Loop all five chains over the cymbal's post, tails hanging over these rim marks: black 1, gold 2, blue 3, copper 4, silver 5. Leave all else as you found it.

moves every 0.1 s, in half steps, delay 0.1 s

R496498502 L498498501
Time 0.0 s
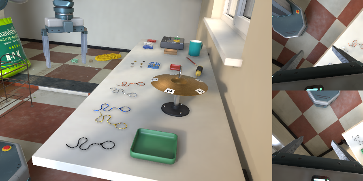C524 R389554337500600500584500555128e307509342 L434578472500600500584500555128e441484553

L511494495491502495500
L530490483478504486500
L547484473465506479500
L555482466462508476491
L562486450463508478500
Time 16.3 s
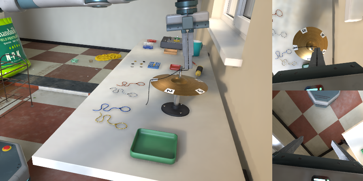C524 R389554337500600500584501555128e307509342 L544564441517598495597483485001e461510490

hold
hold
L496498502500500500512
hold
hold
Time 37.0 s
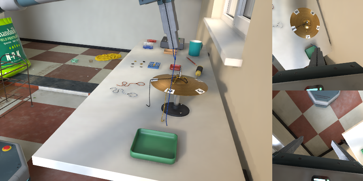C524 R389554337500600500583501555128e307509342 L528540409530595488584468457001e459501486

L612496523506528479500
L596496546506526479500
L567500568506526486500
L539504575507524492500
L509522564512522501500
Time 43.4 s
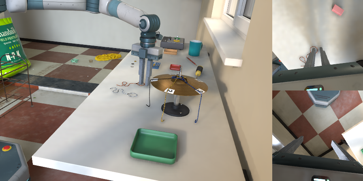C524 R389554337500600500584500555128e307509342 L512605500500600500586500449020e448522554

hold
L496498502500500500480
hold
hold
hold
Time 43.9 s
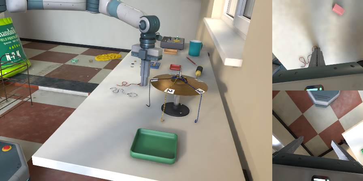C524 R389554337500600500584500555128e307509342 L512606500500600500586500449001e448522554

L498492501
L499458498499498498500
L503416496498494496500
L506388495496486493500
L510378493497480490500
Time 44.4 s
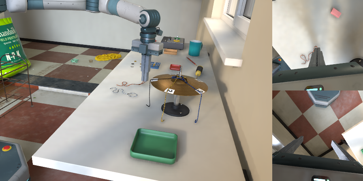C524 R389554337499600500583501555128e307509342 L513598500501600499587499451001e447522555

L513378491497476488500
L516378492497474488500
L514380493494474487500
L513380491494474487500
L513380491496474487500
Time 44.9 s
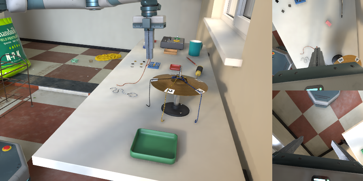C524 R389554337499600500584501555128e307509342 L516571498510599497594489468001e447520557

L513384491497474488500
L510420493498482492500
L504458498
hold
hold
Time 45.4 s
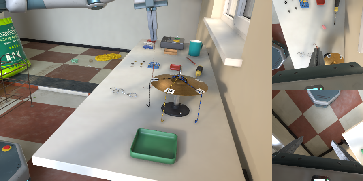C524 R389554337500600500584500555128e307509342 L519553497517598497597482482001e449518553

hold
hold
hold
L496498500
hold
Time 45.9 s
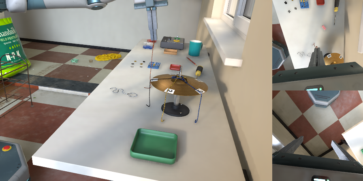C524 R389554337500600500583500555128e307509342 L519553497517598497597482481001e449518553

hold
hold
hold
hold
hold
